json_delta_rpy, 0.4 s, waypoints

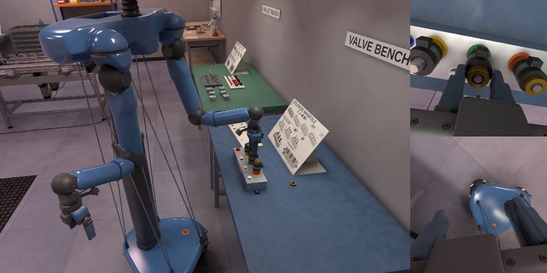R 43 -513 152, 0 0 -100, -99 12 0, 94. L 497 236 141, 0 0 -100, 51 -86 0, 38. Base. Camera 761 -950 959, -35 78 -52, 92 40 -3

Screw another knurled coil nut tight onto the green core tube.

{"right": {"position": {"x": -0.1, "y": 0.0, "z": 0.0}}, "left": {"position": {"x": 0.4, "y": -0.1, "z": -0.2}, "rotation": {"roll": -0.3, "pitch": -0.1, "yaw": 50.2}}, "base": {"forward": 0.1, "left": 0.1, "turn_left": 0.0}}
